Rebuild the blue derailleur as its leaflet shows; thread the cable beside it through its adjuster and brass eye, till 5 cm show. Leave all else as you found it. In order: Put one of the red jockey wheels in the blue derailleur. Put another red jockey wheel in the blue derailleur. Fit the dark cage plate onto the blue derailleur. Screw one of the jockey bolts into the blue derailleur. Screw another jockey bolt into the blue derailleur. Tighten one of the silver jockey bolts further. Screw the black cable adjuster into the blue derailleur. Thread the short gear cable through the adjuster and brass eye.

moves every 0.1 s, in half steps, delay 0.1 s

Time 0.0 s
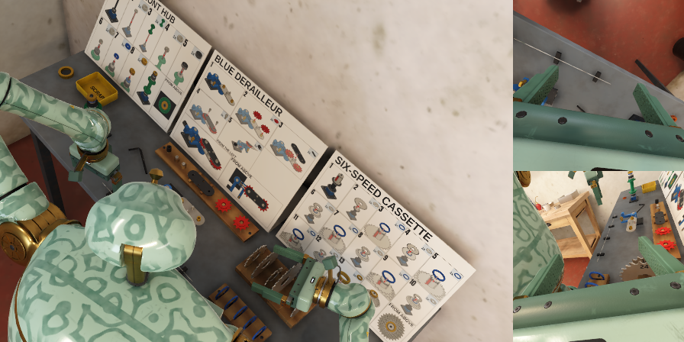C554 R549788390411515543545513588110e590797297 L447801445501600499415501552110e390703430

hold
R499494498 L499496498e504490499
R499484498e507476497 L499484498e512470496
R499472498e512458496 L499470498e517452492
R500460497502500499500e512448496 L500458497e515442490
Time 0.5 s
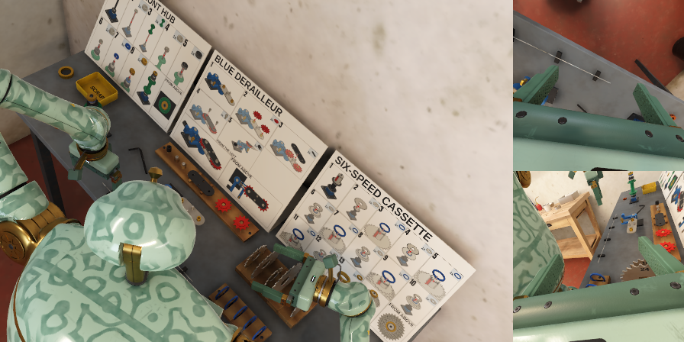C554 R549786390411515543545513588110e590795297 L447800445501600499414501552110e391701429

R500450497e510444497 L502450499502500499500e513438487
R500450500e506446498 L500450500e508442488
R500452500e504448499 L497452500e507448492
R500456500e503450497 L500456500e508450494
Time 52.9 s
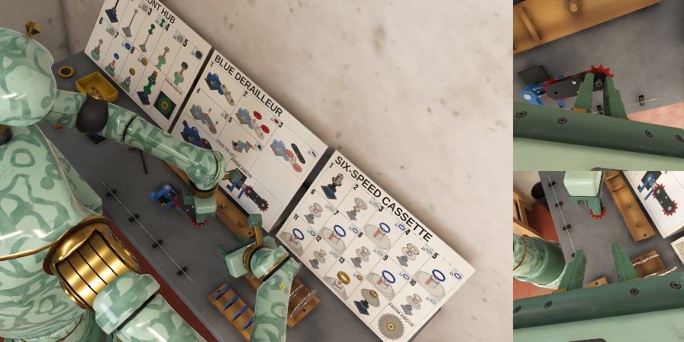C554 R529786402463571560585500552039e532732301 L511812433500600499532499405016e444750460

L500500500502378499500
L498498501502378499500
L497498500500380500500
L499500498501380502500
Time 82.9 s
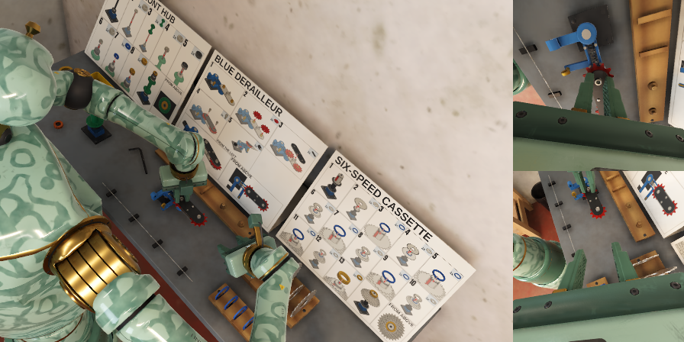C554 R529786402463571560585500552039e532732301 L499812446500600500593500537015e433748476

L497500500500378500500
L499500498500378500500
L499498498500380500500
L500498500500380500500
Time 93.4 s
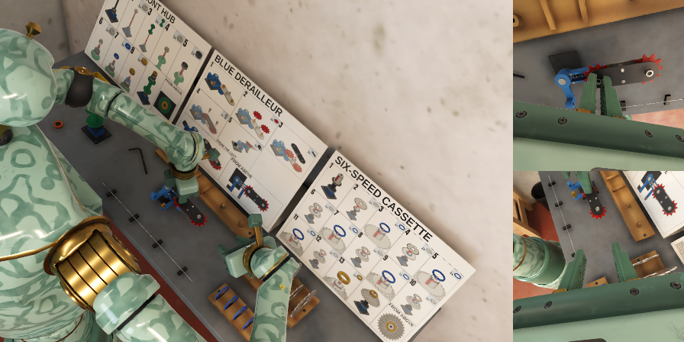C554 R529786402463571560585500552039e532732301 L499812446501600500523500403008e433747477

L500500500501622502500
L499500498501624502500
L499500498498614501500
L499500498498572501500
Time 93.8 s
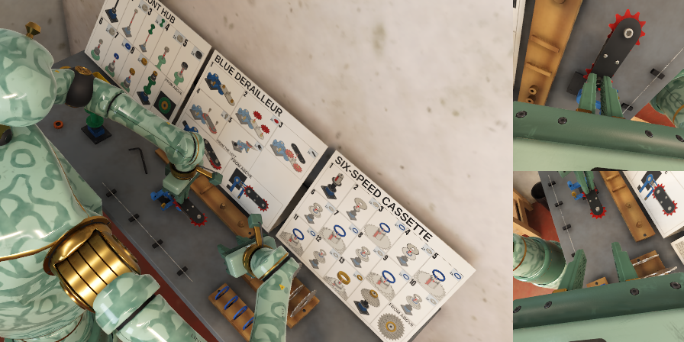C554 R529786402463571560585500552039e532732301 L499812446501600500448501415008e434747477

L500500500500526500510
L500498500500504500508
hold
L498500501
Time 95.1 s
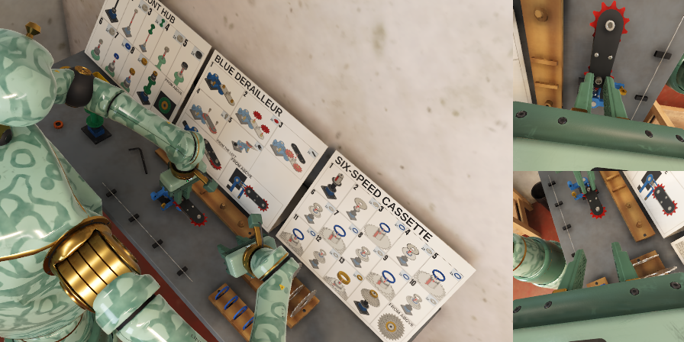C554 R529786402463571560585500552039e532732301 L499811446500600500424500435016e434747477

hold
hold
L498494501500454500500
L500488500500408500500
L502484499502388499500e500498500
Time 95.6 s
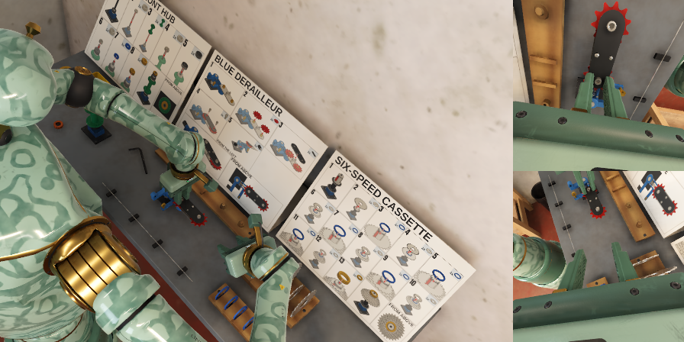C554 R529786402463571560585500552039e532732301 L499811446500600500432500426016e434747477

L503484495502388499500
L508490491500388500500
L513496487500386500500
L514498486500386500500
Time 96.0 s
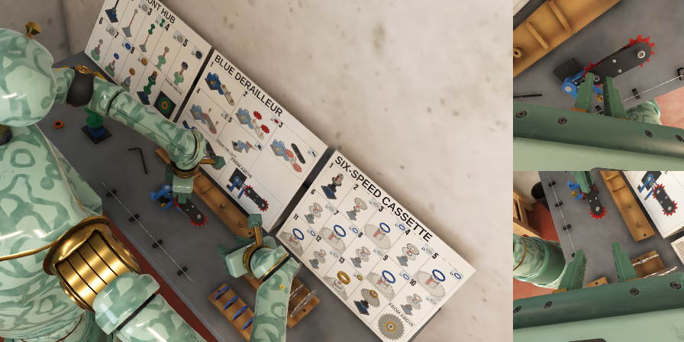C554 R528786402463571560585500552039e532732301 L500809445500600500508500400016e435746477

L513498484500386500500
L513500484500388500500
L513500484502388499500
L514498486502386499500
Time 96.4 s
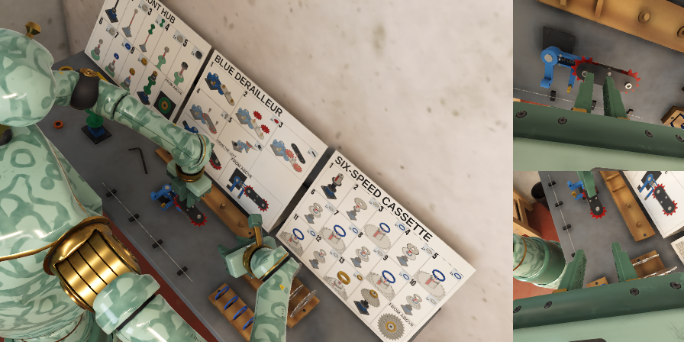C554 R529786402463571560585500552039e532732301 L502809442500600499573500432016e438746474

L514498486500386500500
L513500487500388500500
L510500490500388500500
L510498487500386500500
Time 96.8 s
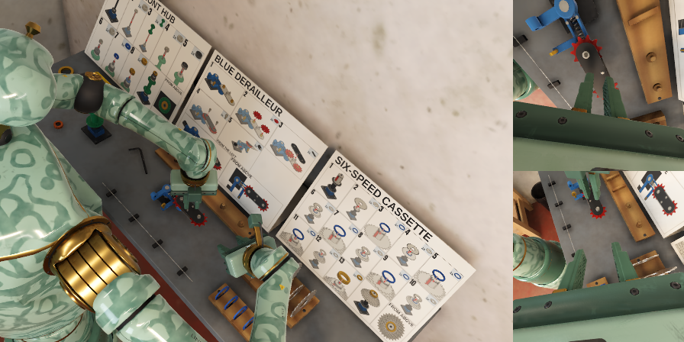C554 R529786402463571560585500552039e532732301 L506809439500600500598500519016e441745471

L513498487500386500500
L513498487500386500500
L511500488502388499500
L511500488502388499500
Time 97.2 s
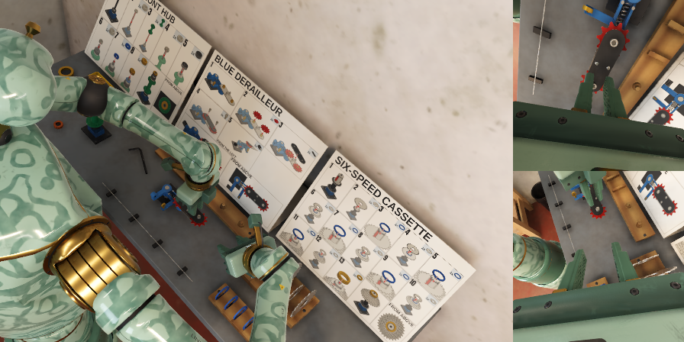C554 R529786402463571560585500552039e532732301 L508809436500600499551501586016e444744468

L511500488500386500500
L508502491500386500500
L507504492500388500500
L503506495500388500500
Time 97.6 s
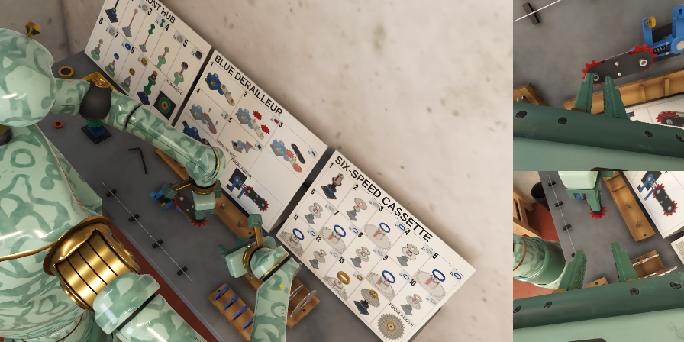C554 R529786402463571560585500552039e532732301 L511809434500600500471500596016e446743465

L500508497502386499500
L499508498502386499500
L500508500500388497500
L500506500499388498500
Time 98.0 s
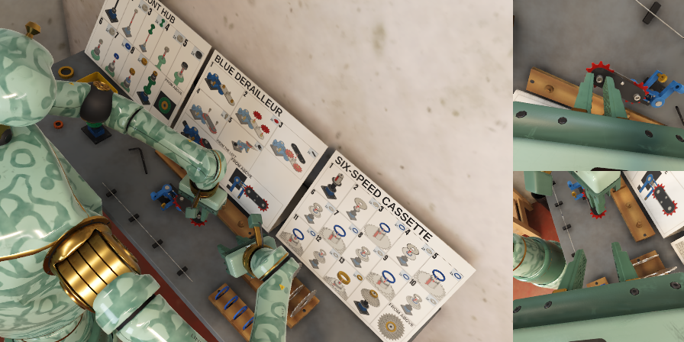C554 R529786402463571560585500552039e532732301 L511811433500600500409500542016e446744464

L498504501500394500500
L497502500500434500500
L499502498500476500484
L500500500500498500500
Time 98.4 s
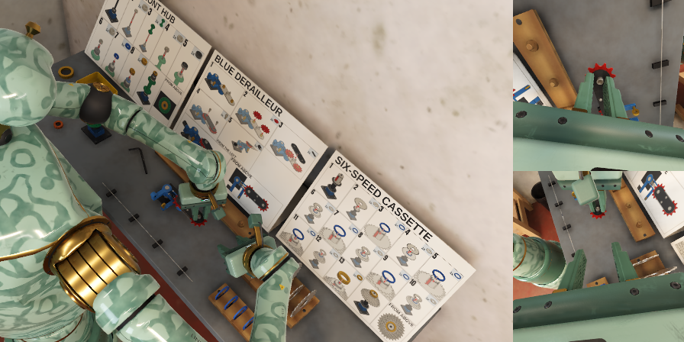C554 R529786402463571560585500552039e532732301 L511812433500600500404500474016e446745463

L501498502502512499500
L503498500500554500500
L503498500500596500500
L503498500499618498500
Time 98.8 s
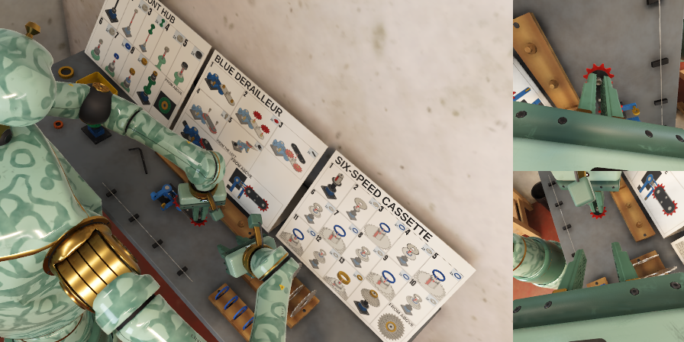C554 R528786402463571560585500552039e532732301 L511812433500600500401500488009e446745463

L503498500499622498500
L503498500499624498500
L503498500500622500500
L503498500500622500500
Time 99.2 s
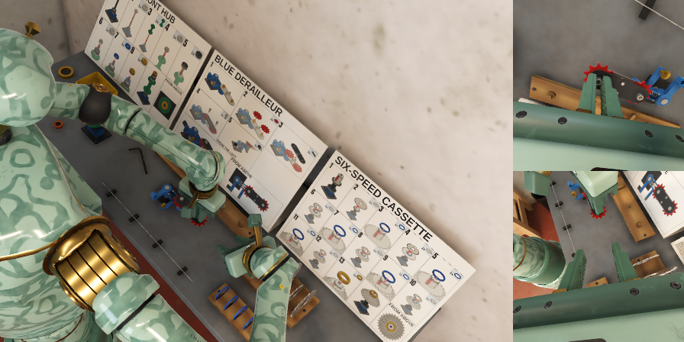C554 R528786402463571560585500552039e532732301 L511812433500600499427500568009e446745463

L503498500499624498500
L503498500499624498500
L503498500499622498500
L503498500500622500500
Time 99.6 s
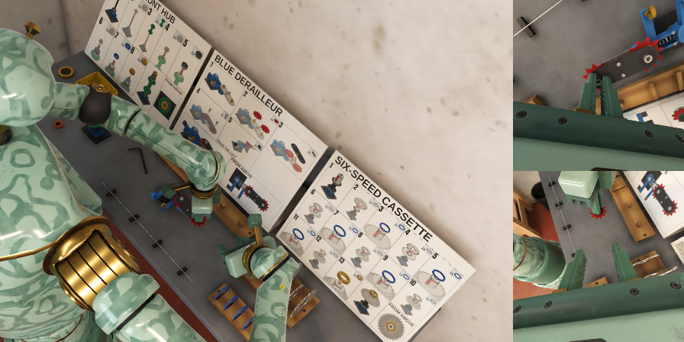C554 R528786402463571560585500552039e532732301 L511812433500600499507501600009e446745463

L503498500500622500500e501494502
L503498500499624498500
L503498500499622498500
L503498500499622498500
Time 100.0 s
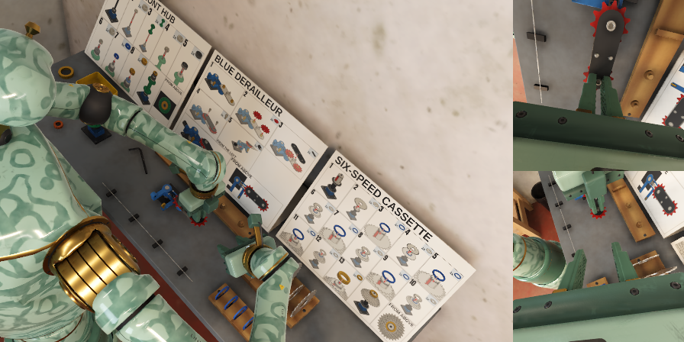C554 R528786402463571560585500552039e532732301 L511812433499600500575501566009e446745463

L503498500502624499500
L501498502502624499500
L503498503499624498500
L504498502499624498500
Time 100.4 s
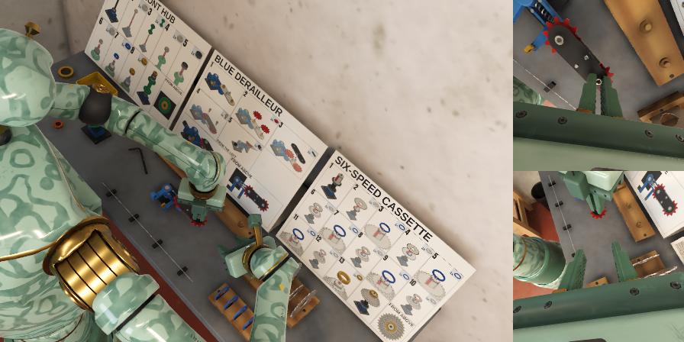C554 R528786402463571560585500552039e532732301 L511812433500600500599500483008e446745463

L503498500500622500500
L502498499500622500500
L500498500499622498500
L500498500499622498500
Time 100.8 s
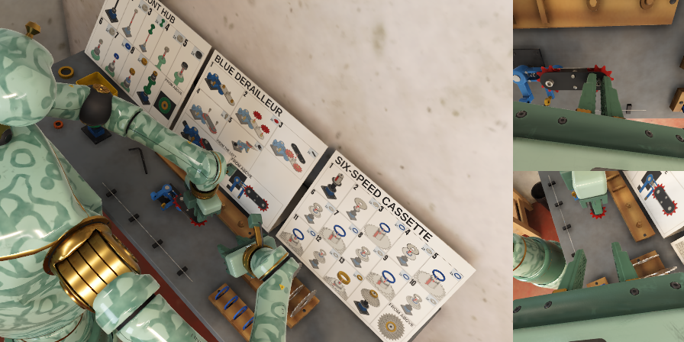C554 R529786402463571560585500552039e532732301 L511812433500600500538500407008e446745463

L500498500500622500500
L498498501500620500500e503492503
L498498501500614500500
L500498503500572500500
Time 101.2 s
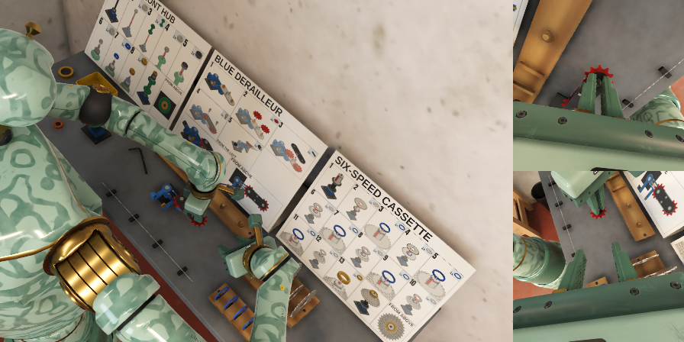C554 R529786402463571560585500552039e532732301 L511812433500600500462500408009e446745463

L500498503500526500510
L500500503500506500508
hold
hold
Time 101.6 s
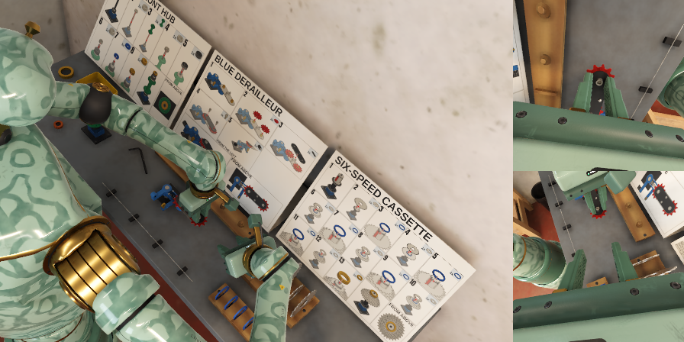C554 R528786402463571560585500552039e532732301 L511812433500600499427500432018e446745463

hold
hold
hold
L498486501
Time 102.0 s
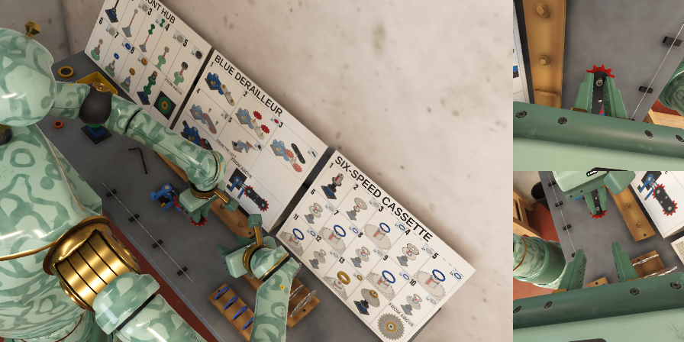C554 R529786402463571560585500552039e532732301 L511812433500600499426500432016e446745463

L498474504502498499510
L491466518501486492500
L483466537497474484500
L474478560496460475500
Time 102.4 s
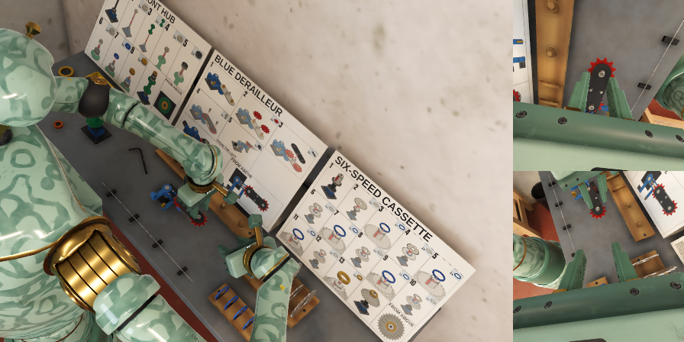C554 R529786402463571561585500552039e532732301 L510807436505600500431503428026e445743467

L466492576495450468500
L462498584497444464500
L461498585497444464500
L462498584496444467500
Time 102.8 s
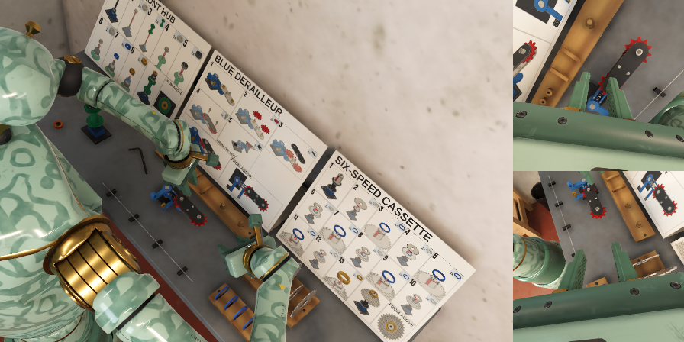C554 R529786402463571560585500552039e532732301 L503804452528596503464513408026e427746483

L462498584496444467500
L461498585497444464500
L459498587497446464500
L458498588498446466500e407524503
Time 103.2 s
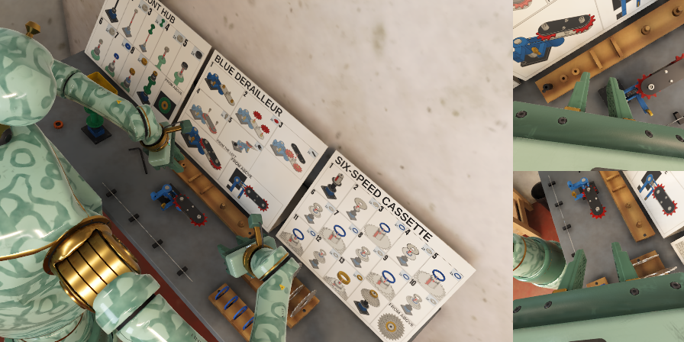C554 R529786402463571560585500552039e532732301 L495804470548587515508513401026e406750491

L456500586498444466500
L457512581498448466500
L464526573499454470500
L476540547501470482500
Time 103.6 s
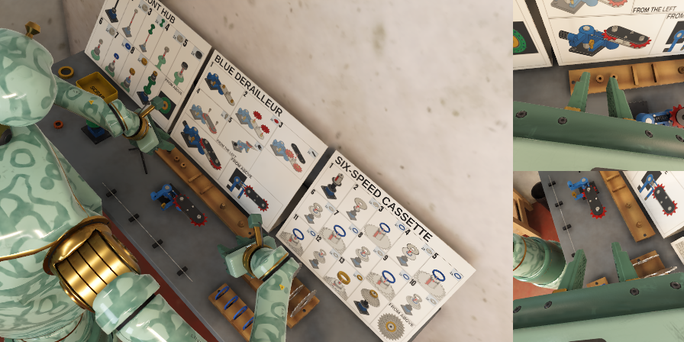C554 R528786402463571560585500552039e532732301 L487805487558574533547503412026e388754491

L489544519499488493500
L497530503
hold
hold
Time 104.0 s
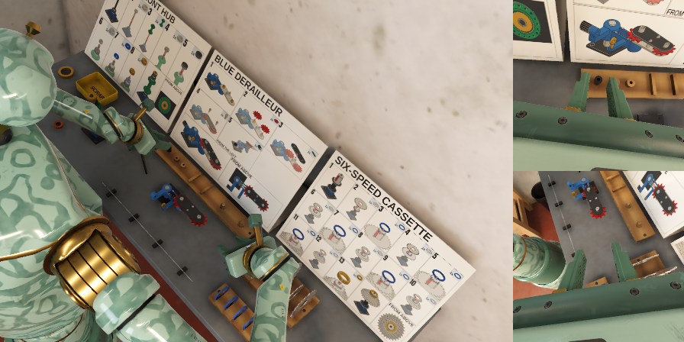C554 R529786402463571560585500552039e532732301 L485812492559571538555500416026e383757488

hold
L508518504502500499500
L518534506
L519538508
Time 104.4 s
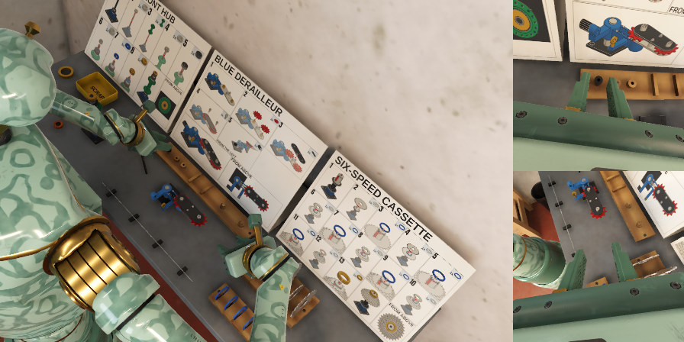C554 R528786402463571560585500552039e532732301 L485813492559571538555500416026e384758488

L513528507
L507516505
hold
hold
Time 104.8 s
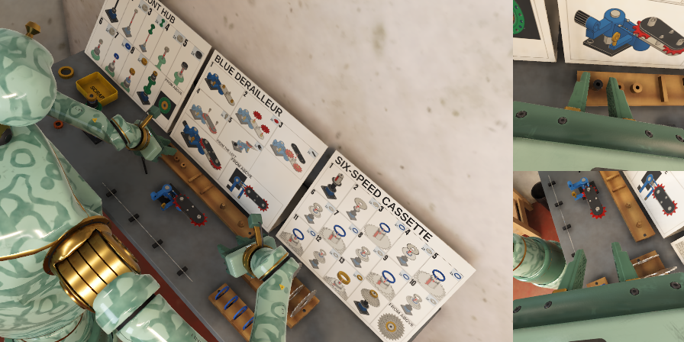C554 R528786402463571560585500552039e532732301 L489820494559571539555500416026e388760486

L499498498500500500474
hold
hold
hold
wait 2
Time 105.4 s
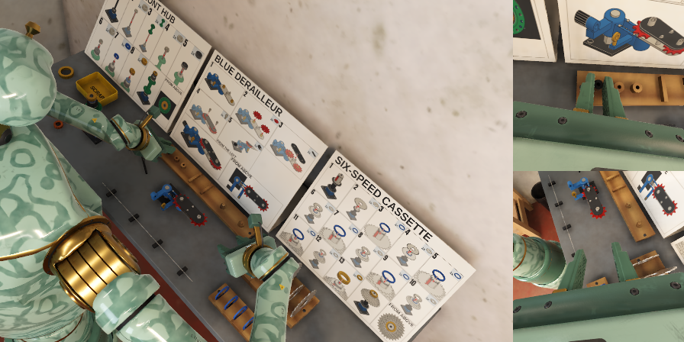C554 R529786402463571560585500552039e532732301 L489820493559571539555500416013e388760486

L500488500
L499472498500498500500
L498450494494494499500
L496436488486488501500
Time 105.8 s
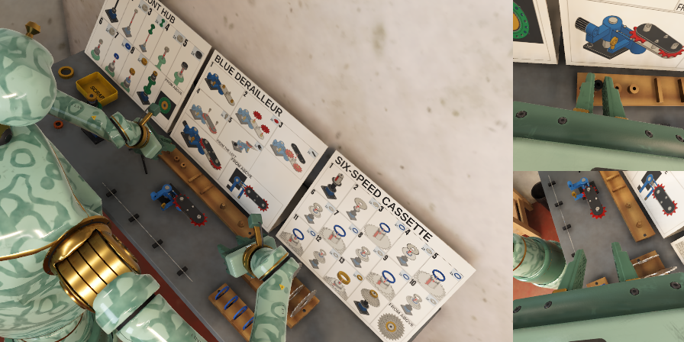C554 R529786402463571560585500552039e532732301 L488816493559571539556500417013e387759486

L491444479473478504500
L486462470458468505500
L486480463453464505500
L486490463451464506500
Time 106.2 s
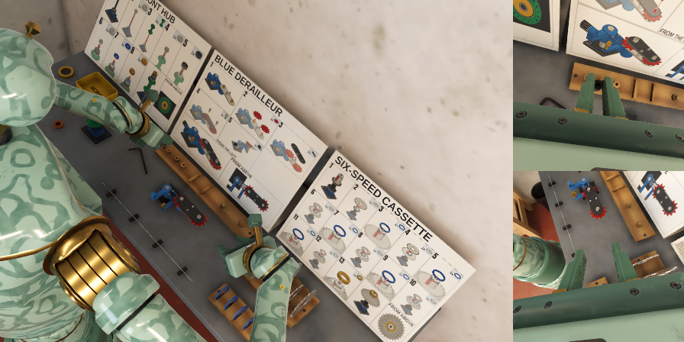C554 R529786402463571560585500552039e532732301 L486805488551580531570483430013e388758488

L484498461451464506500
L484500461453462505500
L486502460454462506500
L486502460452464508500
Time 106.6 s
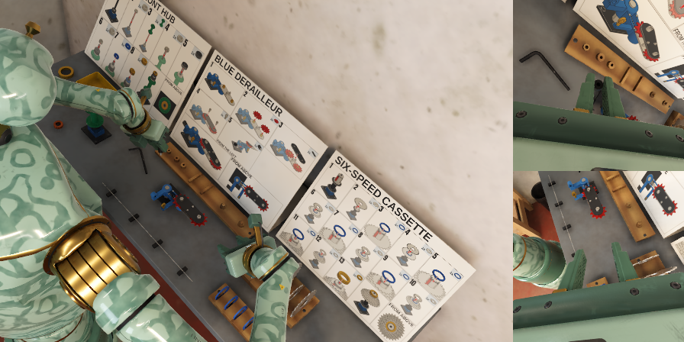C554 R528786402463571560585500552039e532732301 L483805480541590513586467461013e389759487

L487502462451464506500
L487502462453462505500
L486502460453462505500
L489500460453464505500
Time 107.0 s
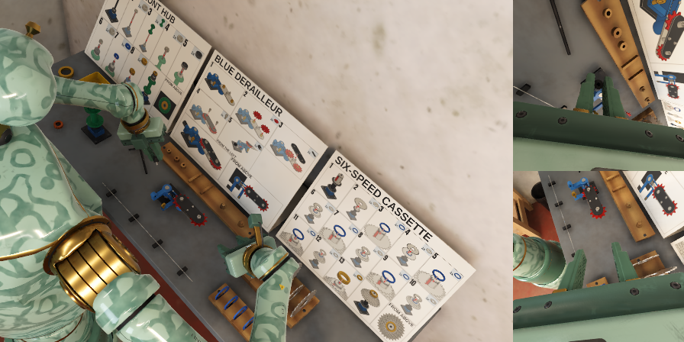C554 R529786402463571560585500552039e532732301 L480806472536593491593464499013e389760486

L489500460453464505500
L490500462453464505500
L490500462453464505500
L490500462453464505500
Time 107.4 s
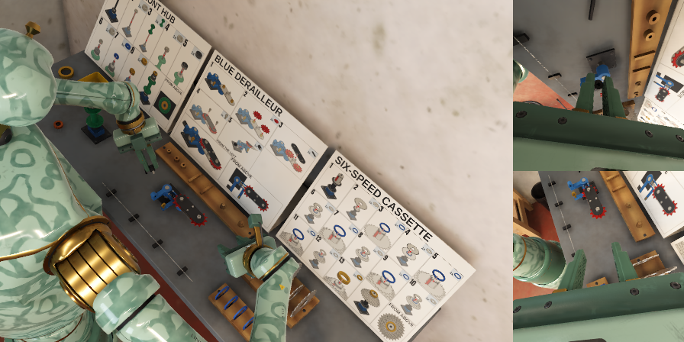C554 R529786402463571560585500552039e532732301 L478806464538587469590474535013e385761485

L490502462453464505500
L491508463454464504500
L493520472464472503500
L495528481474482503500
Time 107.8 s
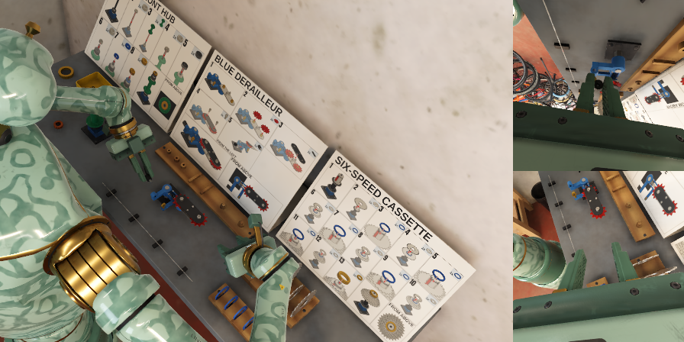C554 R529786402463571560585500552039e532732301 L476807456545575452577494563013e379764481

L497520490486490501500
L497508497497496500500
L499500498
hold
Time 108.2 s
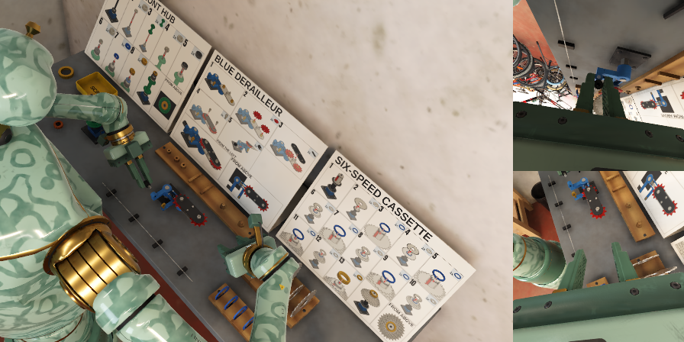C554 R529786402463571560585500552039e532732301 L475810454548571448573501568013e377766478

hold
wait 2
L502512499
L504524499
L504526499
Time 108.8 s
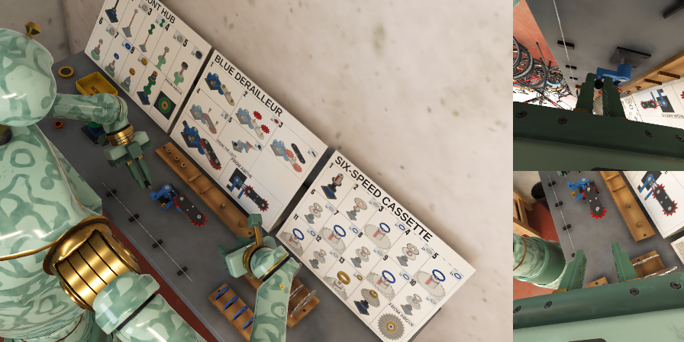C554 R528786402463571560585500552039e532732301 L476811454548571449573500568013e377767478

L503520500
L502510499
L502502496
L502500496
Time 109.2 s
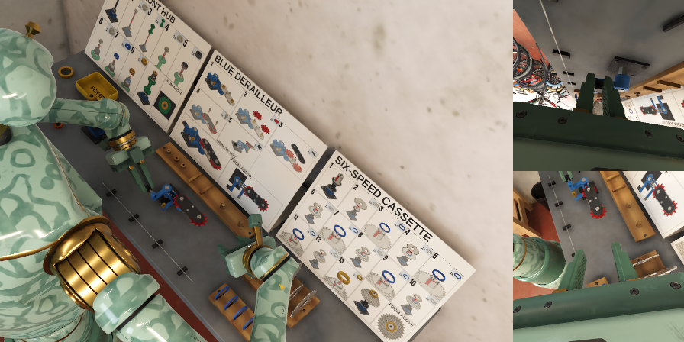C554 R528786402463571560585500552039e532732301 L477815454548571449573500568013e378768476

L503500495
L505500496
L505500496
hold
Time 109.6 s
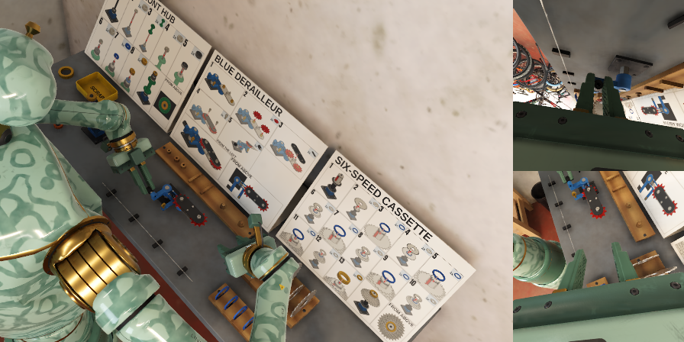C554 R529786402463571560585500552039e532732301 L477816453548571449573500568013e379768476

hold
L502498499
hold
L503498497
L503500497502500499500
L503500497510500490500e487510484
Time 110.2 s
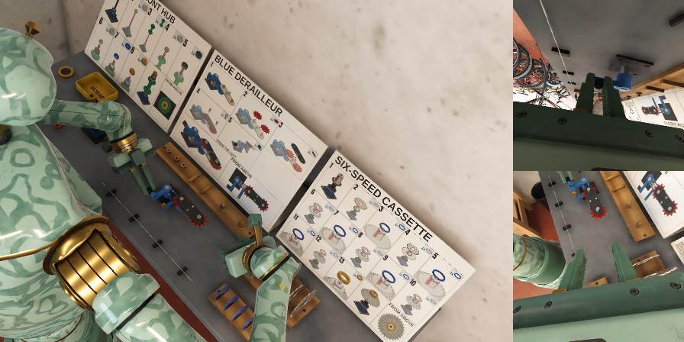C554 R528786402463571560585500552039e532732301 L478816453548571449573500568013e380769475

L503500497521500478500
L503500497526500474500
L503500497526500474500
L503500497526502474500
